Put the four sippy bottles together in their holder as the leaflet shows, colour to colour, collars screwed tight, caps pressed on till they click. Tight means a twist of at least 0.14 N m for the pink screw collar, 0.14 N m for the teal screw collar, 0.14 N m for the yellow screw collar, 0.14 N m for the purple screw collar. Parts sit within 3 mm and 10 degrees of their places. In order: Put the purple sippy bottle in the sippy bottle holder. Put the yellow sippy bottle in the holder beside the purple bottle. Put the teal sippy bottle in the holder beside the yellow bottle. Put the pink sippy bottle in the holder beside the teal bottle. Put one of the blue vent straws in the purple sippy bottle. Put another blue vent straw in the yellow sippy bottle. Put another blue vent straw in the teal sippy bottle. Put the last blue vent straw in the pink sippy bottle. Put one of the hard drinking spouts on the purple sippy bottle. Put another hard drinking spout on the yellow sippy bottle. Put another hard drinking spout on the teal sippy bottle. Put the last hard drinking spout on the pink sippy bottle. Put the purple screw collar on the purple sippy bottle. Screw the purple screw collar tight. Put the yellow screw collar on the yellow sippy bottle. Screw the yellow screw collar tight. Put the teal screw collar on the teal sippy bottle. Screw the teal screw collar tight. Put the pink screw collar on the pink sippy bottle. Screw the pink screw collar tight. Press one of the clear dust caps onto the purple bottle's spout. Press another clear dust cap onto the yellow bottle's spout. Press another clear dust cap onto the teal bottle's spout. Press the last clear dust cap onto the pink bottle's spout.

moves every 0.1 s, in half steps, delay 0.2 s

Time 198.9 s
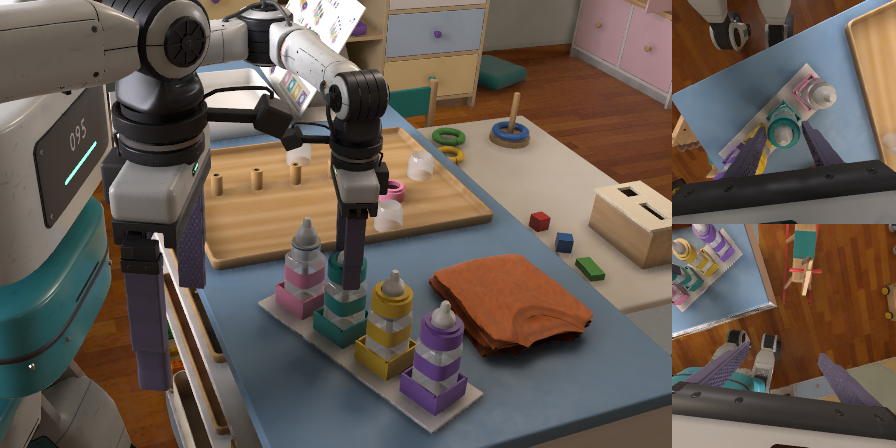C531 R473610387500600500494500400128e422540332 L514659484500600500478500598065e480595551

L500500500500398500500
L500500500500396500500e501494499
L500500500500396500500
L501500499500398500500
L500500500500398500500
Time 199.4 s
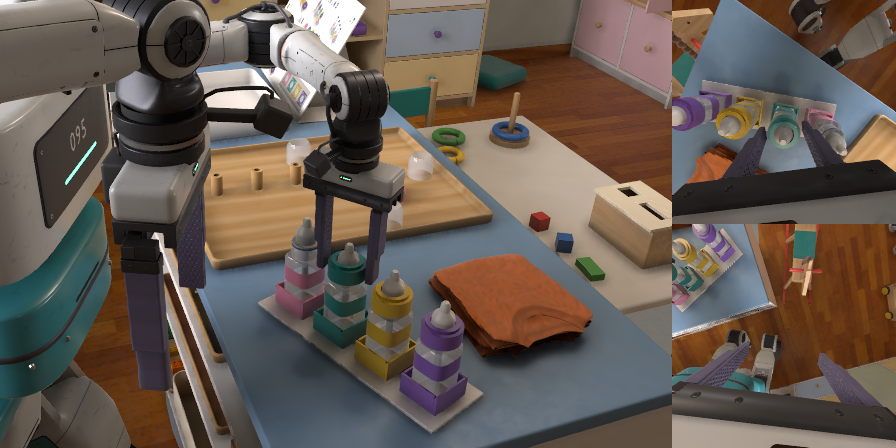C531 R473610387500600500494500400128e422540332 L514659484500600500407500538065e480595551

L500500500500398500500
L500500500500398500500
L500500500500396500500
L500500500500396500500e500492503
L500500500500398500500
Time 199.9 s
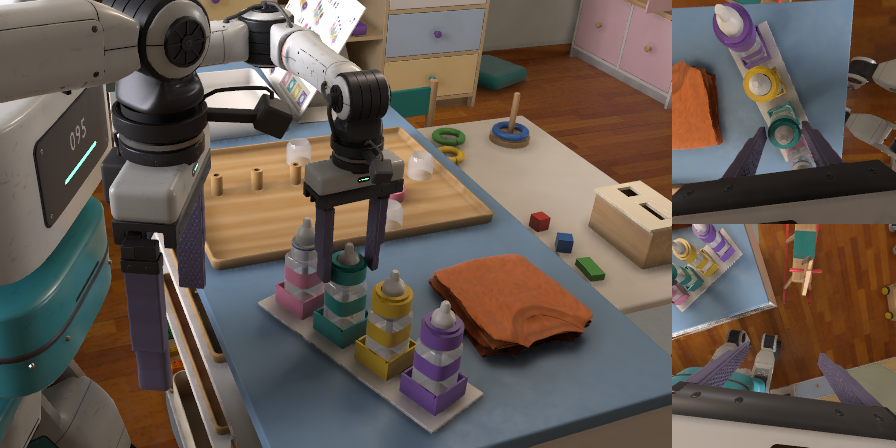C531 R473610387500600500494500400128e422540332 L514659484500600500416500445065e480596550

L500498500500398500500
L500498500500398500500
L500500500501398499500
L500500500501396499500
L500500500500396500500
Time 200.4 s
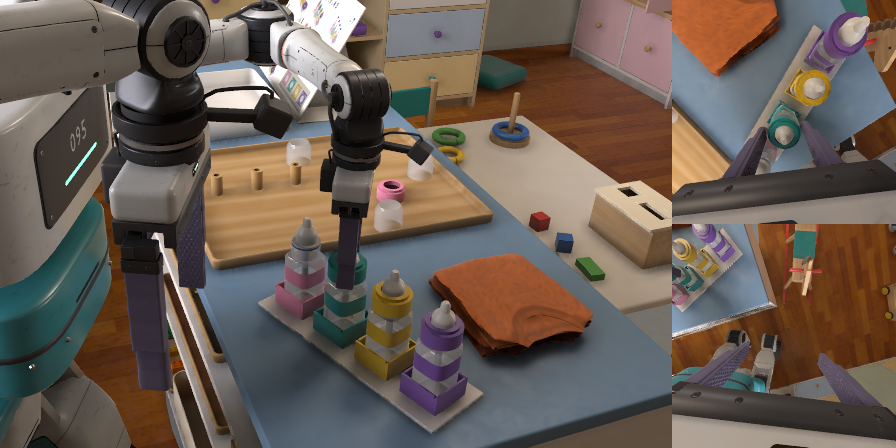C531 R473610387500600500494500400128e422540332 L514659484499600500498500400065e480595551

L500500500500398500500
L500500500500404500500
L500500500500440500500
hold
hold
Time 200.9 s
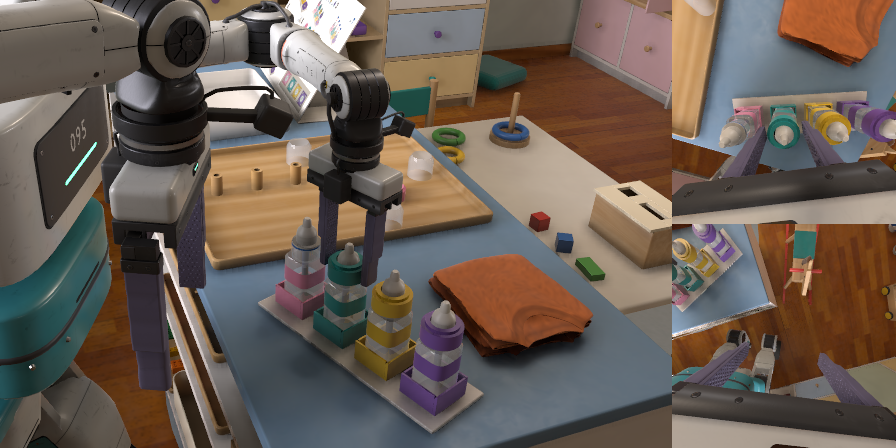C531 R473610387500600500494500400128e422540332 L515659484500600500580500441065e480596551

L500500500500500500460
L500500500500500500460
L500500500500500500460
L500500500500500500460
L500500500500500500490
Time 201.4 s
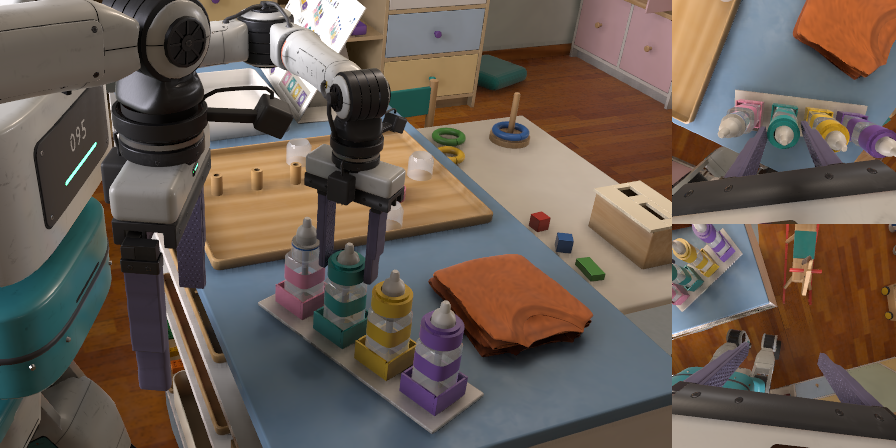C531 R473610387500600500494500400128e422540332 L514659484500600500586500448055e480596551

L500500500500500500490
L500500500500508500490
L500502500500544500500
L500502500500582500500e501492499
L500502500500598500500
L500502500500602500500
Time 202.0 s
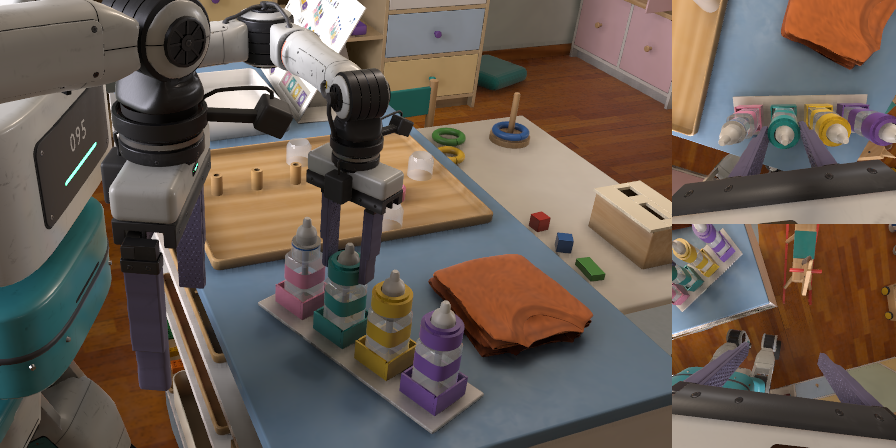C531 R473610387500600500494500400128e422540332 L514659484500600500565500424055e480595551

L500502500500602500500
L500502500500602500500
L500504500500602500500
L500504500500602500500
L500504500500602500500
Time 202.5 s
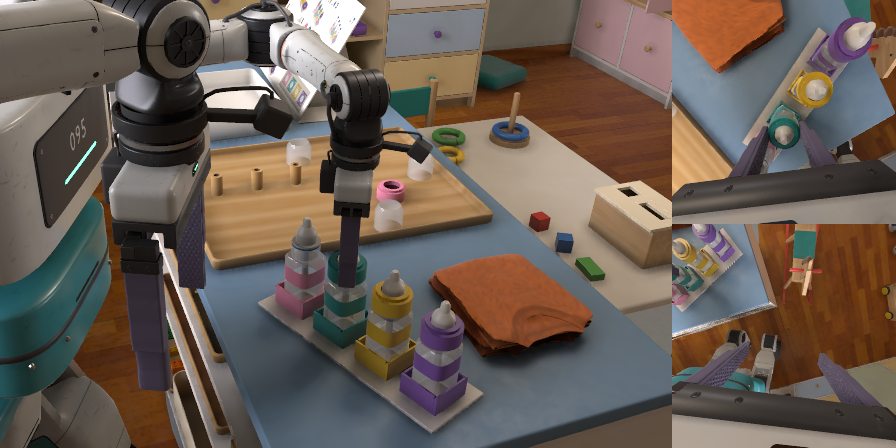C531 R473610387500600500494500400128e422540332 L514659484500600500485500401055e480595551

L500504500500604500500
L501504501500604500500
L501504501501602499500e501494499
L501504501501602499500
L501504501500602500500
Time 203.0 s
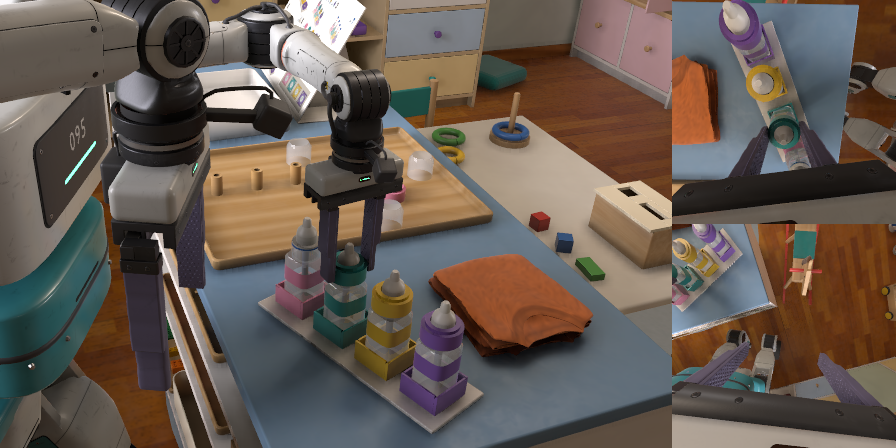C531 R472610387500600500494500400128e422540332 L514659484500600500410499457055e480596551

L501504501500602500500
L501504501501602499500
L501504501500602497500
L501504501499602499500
L501504501500602500500
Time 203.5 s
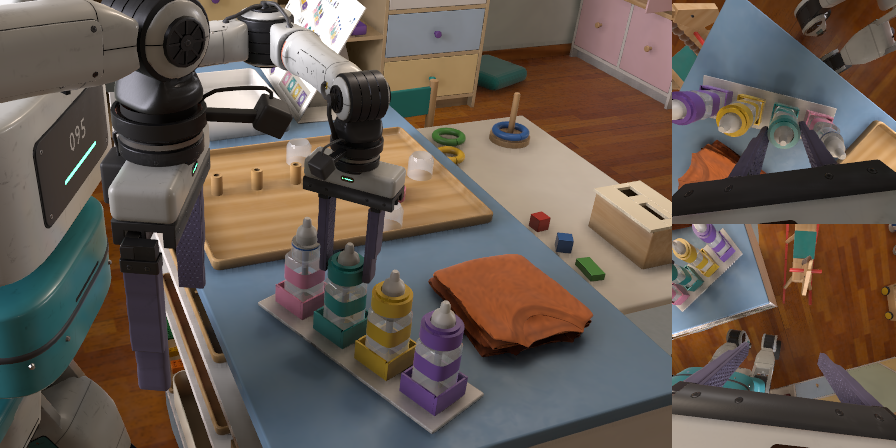C531 R472610387500600500494500400128e422540332 L514659484500600500418500557055e480596551

L503504500500604500500e501496499
L503504500500604500500
L501504501499602499500
L501504501499602499500
L501504499500602500500
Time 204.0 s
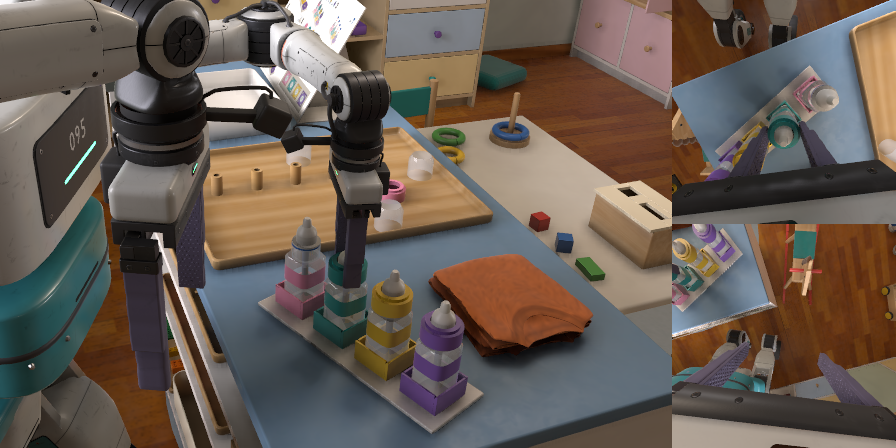C531 R472610387500600500494500400128e422540332 L514659484499600500492500600055e480595551

L501504499500602500500
L501504499500596500500
L500504500500560500500
hold
hold
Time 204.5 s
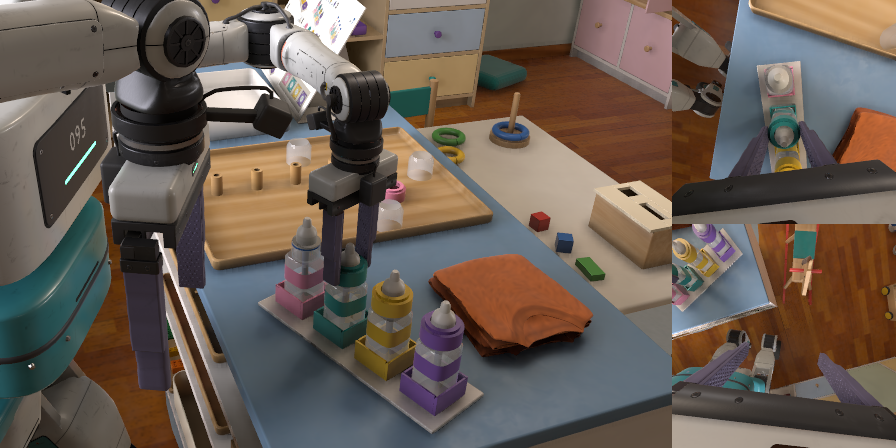C531 R472610387500600500494500400128e422540332 L514660484500600501573500568055e480596551

L501504499500500500500
hold
L500504500499500501511
hold
hold
L501502499
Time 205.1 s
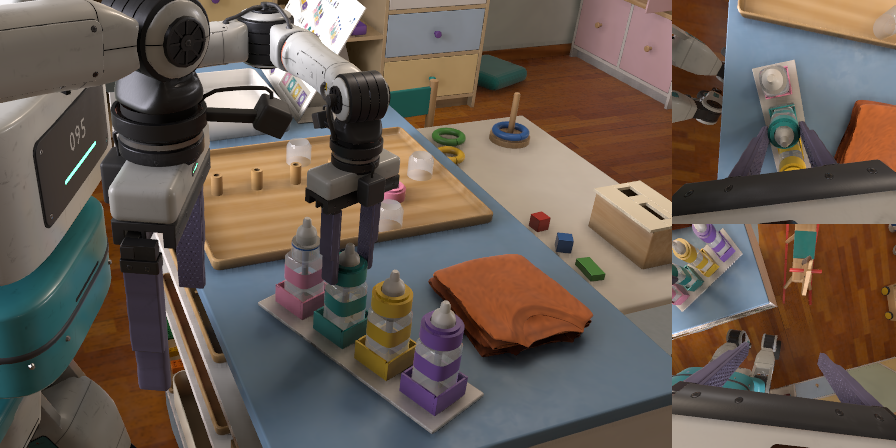C531 R473610387500600500494500400128e422540332 L514660484500600500576500565055e480596551

L503498500500492500500
L500498500500456500500e500494500
L500500500501418499500
L500500500501400499500
L500500500500398500500
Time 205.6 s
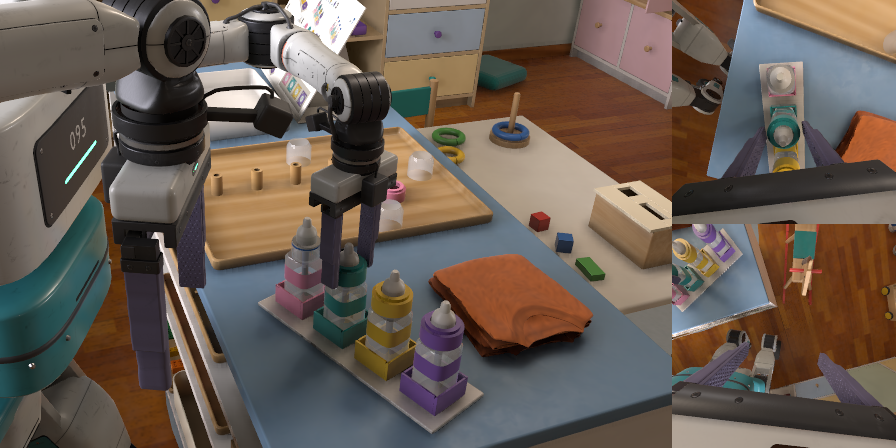C531 R473610387500600500494500400128e422539332 L514660484500600500552500586066e480596551

L500500500499398499500
L500500500500398500500e499494504
L500500500500398500500
L500498500500398500500
L500498500500398500500
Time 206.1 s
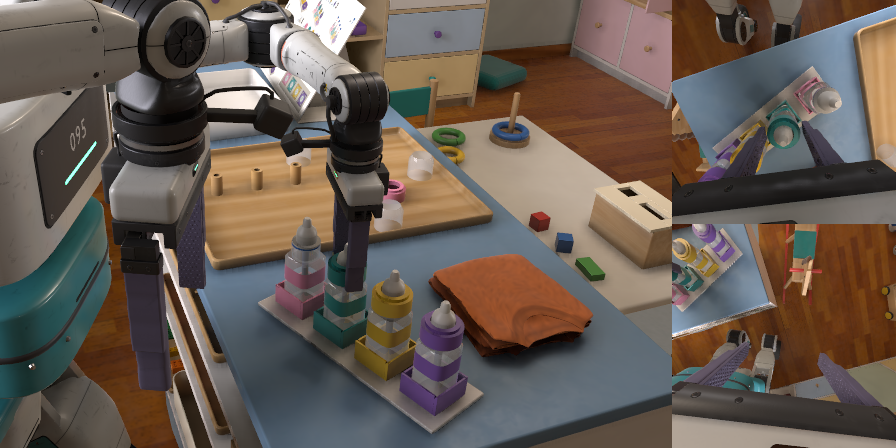C531 R473610387500600500494500400128e422540332 L515660484500600500468500595066e480596551

L500500500500398500500
L500500500500398500500
L500500500499398499500
L500502500499398499500
L500502500500398500500e500496500
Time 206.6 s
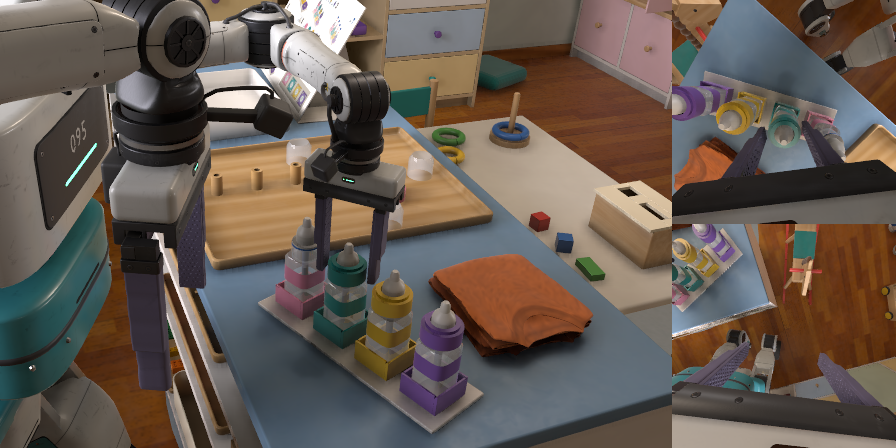C531 R473610387500600500494500400128e422540332 L515660484500600500402500518066e480596551

L500500500500398500500
L500498500500398500500
L500500500500398500500
L500500500500398500500
L500500500500398500500
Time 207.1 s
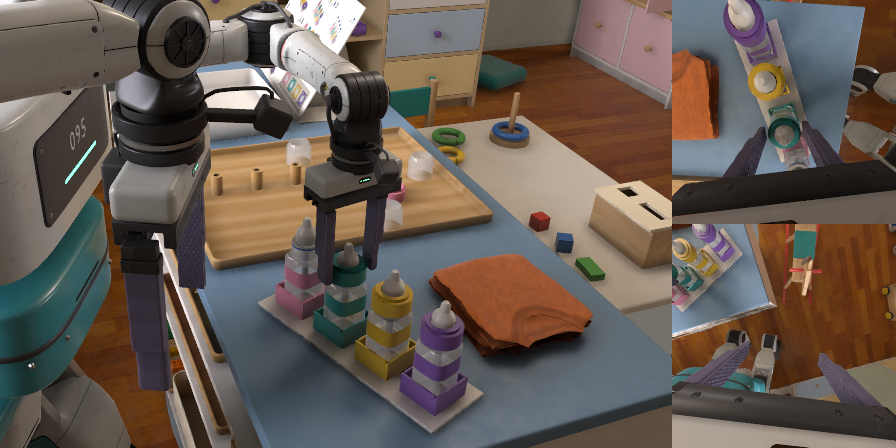C531 R473610387500600500494500400128e422539332 L514660484500600500422500437066e480596551

L500500500500398500500e501494499
L500500500500398500500
L500498500500398500500
L500500500500398500500
L500500500500398500500
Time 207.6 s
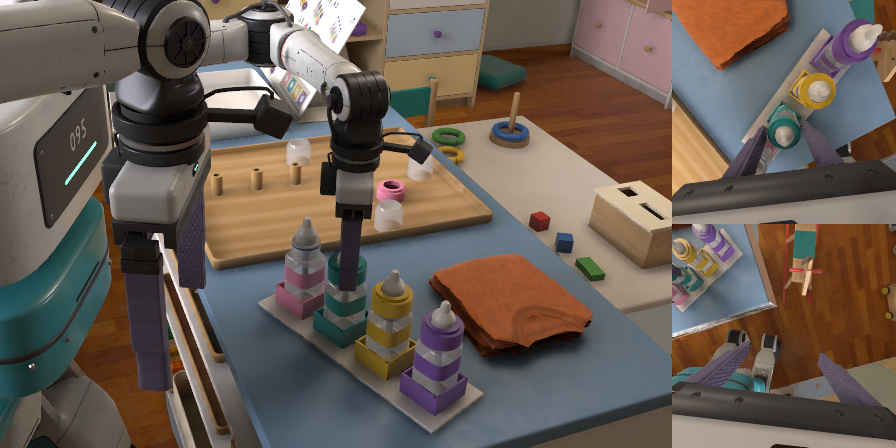C531 R473610387500600500494500400128e422540332 L514660484500600500508500400066e480596551

L500500500500398500500
L500500500500404500500
L500500500500440500500
hold
hold
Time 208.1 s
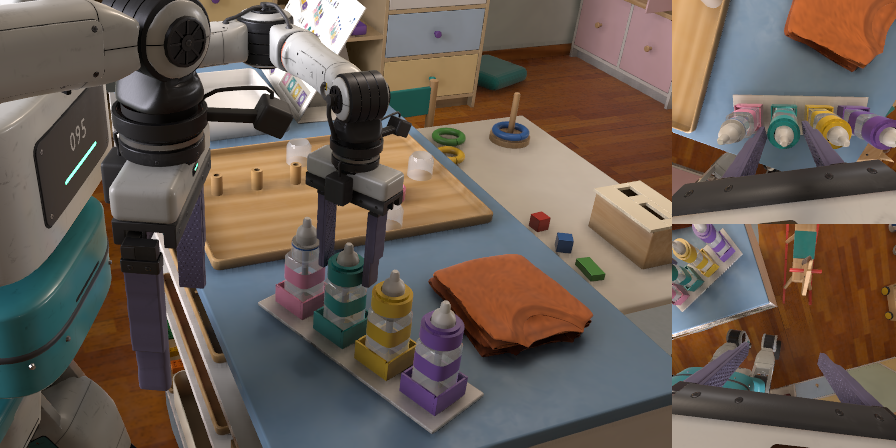C531 R473610387500600500494500400128e422540332 L514660484500600500583500445066e480596551

L500500500500500500460
L500500500500500500460
L500500500500500500460
hold
hold
L500500500500500500460
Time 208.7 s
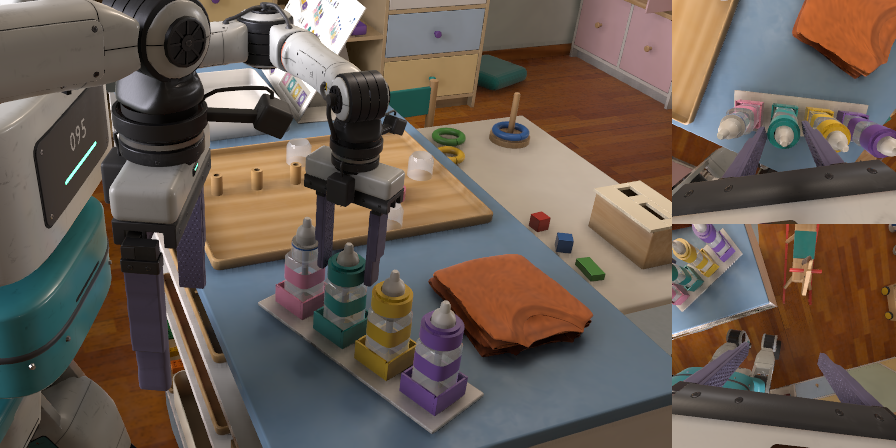C531 R473610387500600500494500400128e422540332 L514660484500600500585500448063e480596551

L500500500500508500490
L500500500500542500490e501492499
L500502500500580500490
L500502500500598500500
L500502500500602500500
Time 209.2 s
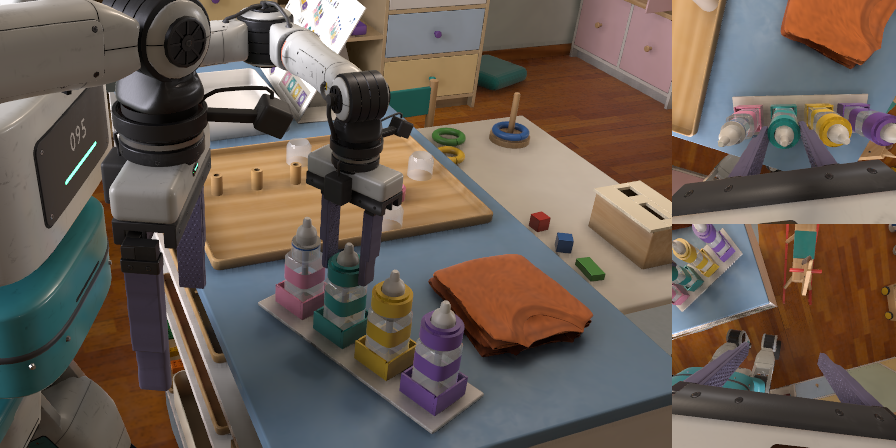C531 R473610387500600500494500400128e422540332 L514660484500600500572500430055e480596551

L500502500500602500500
L500502500500602500500
L500502500500602500500
L500504500500602500500
L500504500500602500500e501494499
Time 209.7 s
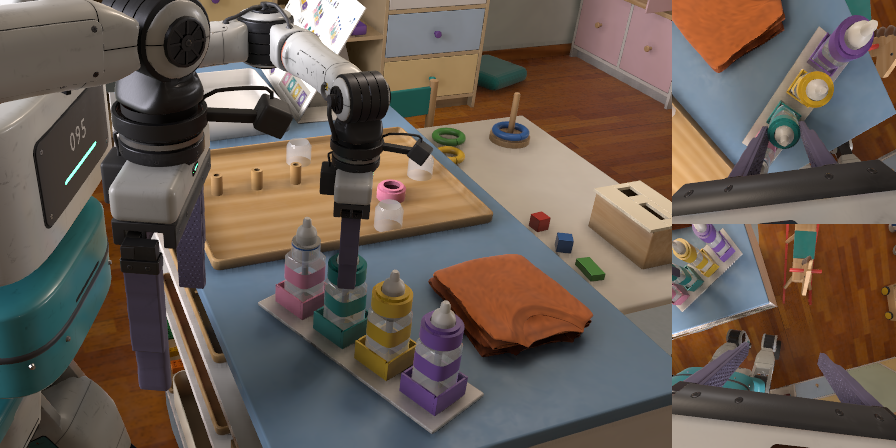C531 R473610387500600500494500400128e422540332 L514660484500600500484500401055e480596551

L501504501500602500500
L501504501500602500500
L501504501500602500500
L501504501500602500500
L501504501499600499500
